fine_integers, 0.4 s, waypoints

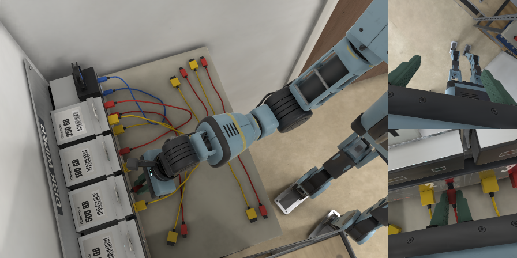R 569 -420 45, 52 -22 -82, -38 -93 1, 15. L 292 200 385, 0 0 -100, 0 -100 0, 110. Camera 599 -167 1030, -23 -27 -93, -75 66 0
56873,-42018,4549,28317,-5540,8827,1466,29180,19966,38475,31375,-1,15,11000

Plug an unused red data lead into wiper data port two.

58519,-42812,4272,28327,-5560,8855,0,29229,19934,38454,31378,-9,1,11000
